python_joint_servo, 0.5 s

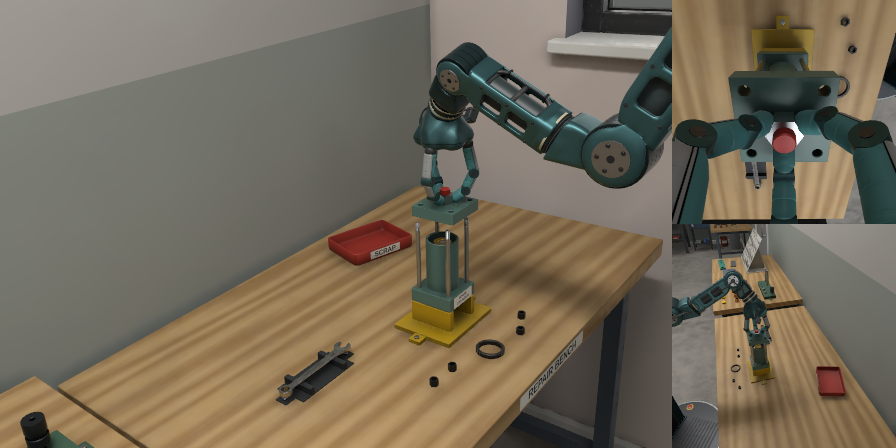R joints -32 20 98 -20 -83 -152, 488 211 253, 0 0 -100, -100 0 0, 19, tips 0 -18 152, 16 9 151, -15 8 151. Torso joints 845. Base. Camera -562 748 729, 87 -28 -41, -33 -94 -7
arm.servo_j([-0.558, 0.351, 1.713, -0.352, -1.456, -2.654])
arm.gripper.move(0.019)
arm.move_thumb(0.000, -0.018, 0.152)
arm.move_index(0.016, 0.009, 0.151)
arm.move_middle(-0.015, 0.008, 0.151)
torso.move(0.845)
base.move(0.000, 0.000, 0.000)

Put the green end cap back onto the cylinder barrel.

arm.servo_j([-0.581, 0.355, 1.699, -0.364, -1.453, -2.632])
arm.gripper.move(0.036)
arm.move_thumb(0.000, 0.019, 0.125)
arm.move_index(-0.026, -0.015, 0.111)
arm.move_middle(0.026, -0.014, 0.110)
